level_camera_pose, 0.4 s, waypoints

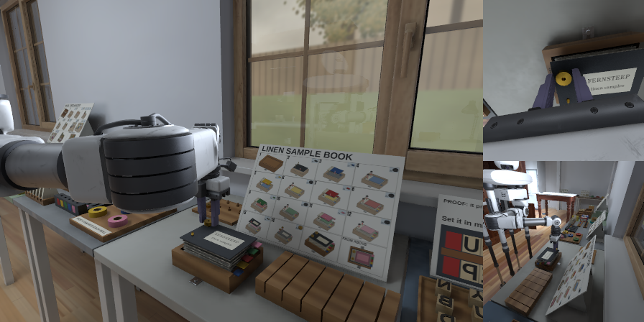R -90 298 644, 0 100 1, 85 1 -52, 31. Base. Camera 392, 0 21 98, 100 1 0
R478574411500600501585501448031 B500500500

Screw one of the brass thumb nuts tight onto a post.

R478574411500600501590501456013
